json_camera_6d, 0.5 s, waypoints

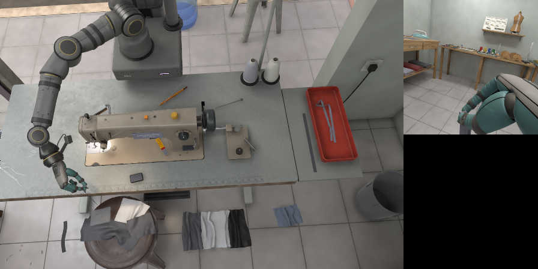R -401 175 1071, 65 48 59, 0 78 -63, 0, tips 13 32 104, 14 46 105, 5 37 57. Base. Camera 1942, -2 -42 -91
{"arm": {"position": [-0.401, 0.175, 1.071], "rotation": [0.763, -0.406, -0.502, 0.001, 0.779, -0.628], "gripper": 0.000, "thumb": [0.013, 0.032, 0.104], "index": [0.014, 0.046, 0.105], "middle": [0.005, 0.037, 0.057]}, "base": [0.000, 0.000, 0.000]}

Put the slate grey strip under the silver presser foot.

{"arm": {"position": [-0.401, 0.157, 1.161], "rotation": [0.691, -0.384, -0.612, 0.044, 0.868, -0.495], "gripper": 0.000, "thumb": [0.013, 0.034, 0.103], "index": [0.014, 0.044, 0.104], "middle": [0.005, 0.037, 0.057]}, "base": [0.000, 0.000, 0.000]}
